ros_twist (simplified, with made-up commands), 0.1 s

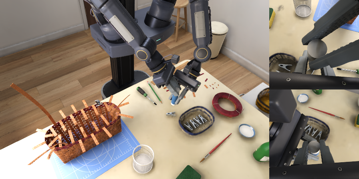R 566 -156 202, 56 36 -75, 55 -84 1, 24. L 566 -157 144, 13 -65 -75, -98 -19 0, 24. Camera 917 -605 818, -55 37 -75, 56 83 0

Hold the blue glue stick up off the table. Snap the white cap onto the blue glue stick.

right_twist: {linear: {x: 0.001, y: -0.001, z: 0.042}, angular: {x: 0.00, y: 0.00, z: 0.00}}
right_gripper: {position: 0.000}
left_twist: {linear: {x: 0.000, y: 0.000, z: 0.000}, angular: {x: 0.00, y: 0.00, z: 0.00}}
left_gripper: {position: 0.000}
